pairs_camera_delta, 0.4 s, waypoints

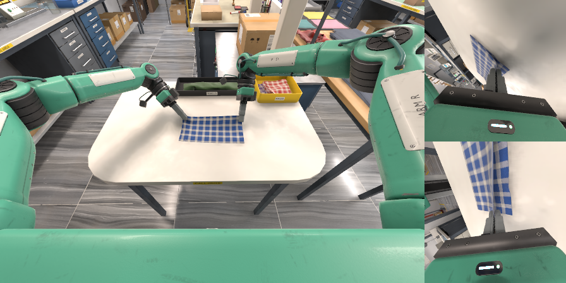R 120 -94 647, -9 96 25, 0 -26 97, 2. L -120 -107 659, 64 73 24, 0 -31 95, 2. Base. Head 0 52. Camera 488, 0 -61 -79

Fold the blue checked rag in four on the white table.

R: position x=+0 y=+0 z=+0 rotation rx=-0.1 ry=+0.0 rz=+0.0 grip=+15 | L: position x=+0 y=+0 z=+0 grip=+15 | base forward=+0 left=+0 turn_left=+0.0
